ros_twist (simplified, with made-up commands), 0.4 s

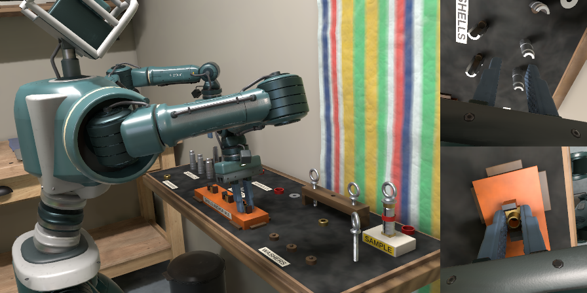R 373 -123 50, 0 -20 -98, -100 1 0, 18. L 515 288 144, 1 0 -100, 100 -1 1, 30. Base. Camera -151 -1025 484, 44 86 -25, 88 -48 -8

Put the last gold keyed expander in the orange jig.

right_twist: {linear: {x: 0.000, y: 0.000, z: 0.000}, angular: {x: -0.01, y: 0.00, z: 0.00}}
right_gripper: {position: 0.030}
left_twist: {linear: {x: 0.000, y: 0.000, z: 0.000}, angular: {x: 0.00, y: 0.00, z: 0.00}}
left_gripper: {position: 0.040}
cmd_vel: {linear: {x: 0.000, y: 0.000}, angular: {z: 0.000}}
